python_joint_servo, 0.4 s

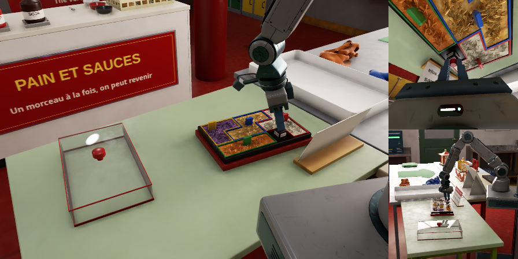R joints 2 43 15 114 -41 39 -30, 499 23 74, -7 -26 -96, 97 -26 0, 17. Torso joints 583. Base. Camera -152 379 536, 82 -14 -56, -19 -98 -2
arm.servo_j([0.032, 0.746, 0.259, 1.985, -0.714, 0.680, -0.523])
arm.gripper.move(0.017)
torso.move(0.583)
base.move(0.000, 0.000, 0.000)

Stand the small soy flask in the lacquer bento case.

arm.servo_j([0.026, 0.762, 0.251, 1.980, -0.722, 0.670, -0.515])
arm.gripper.move(0.001)
